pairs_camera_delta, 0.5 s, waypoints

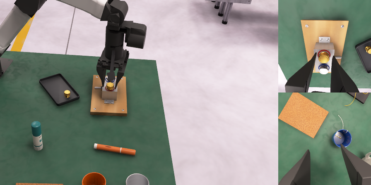R -301 279 666, 26 64 72, 70 39 -60, 75. L -97 -26 1125, -10 72 69, -98 -17 4, 39. Camera 776, 11 -77 -63

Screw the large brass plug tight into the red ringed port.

R: position x=+0 y=+0 z=+0 | L: position x=+2 y=-1 z=+3 rotation rx=+2.5 ry=-15.6 rz=-13.0
